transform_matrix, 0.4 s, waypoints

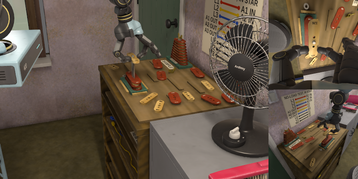R 533 336 150, 20 7 -98, 96 21 21, 24, tips 0 -25 158, 30 101 174, 0 22 160, -30 100 173. Camera 443 -1026 642, 6 90 -42, 100 -7 -1
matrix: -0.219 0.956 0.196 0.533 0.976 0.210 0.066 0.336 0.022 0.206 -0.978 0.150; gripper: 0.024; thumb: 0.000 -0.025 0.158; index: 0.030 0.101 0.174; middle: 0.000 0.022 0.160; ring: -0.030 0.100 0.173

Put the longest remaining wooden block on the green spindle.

matrix: -0.219 0.956 0.197 0.533 0.975 0.210 0.067 0.336 0.023 0.206 -0.978 0.143; gripper: 0.009; thumb: 0.000 -0.023 0.157; index: 0.030 0.100 0.174; middle: 0.000 0.018 0.158
